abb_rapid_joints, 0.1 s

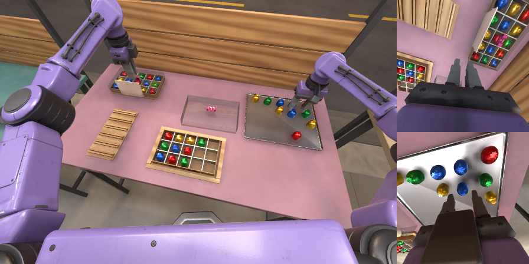R joints 86 60 88 70 -59 -101 56, 573 -450 914, 0 0 -100, -25 -97 0, 42. L joints 91 21 103 41 -56 -124 -32, 672 242 1032, 0 0 -100, 100 -8 0, 17. Torso joints 759. Base. Head -2 58. Camera 119 -2 1461, 53 -2 -85, -3 -100 0
T_ROB_R: MoveAbsJ [85.5,59.6,87.8,70.0,-58.8,-100.9,56.1], vmax, fine, tool0;
T_ROB_R: g_MoveTo 42.1;
T_ROB_L: MoveAbsJ [91.4,20.9,103.1,40.7,-56.3,-124.3,-31.9], vmax, fine, tool0;
T_ROB_L: g_MoveTo 17.0;
Set_torso [759.3];
Set_base [0.0,0.0,0.0];
Set_head [-2.0,57.9];

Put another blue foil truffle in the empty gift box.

T_ROB_R: MoveAbsJ [85.0,59.4,87.6,69.7,-59.3,-100.0,55.7], vmax, fine, tool0;
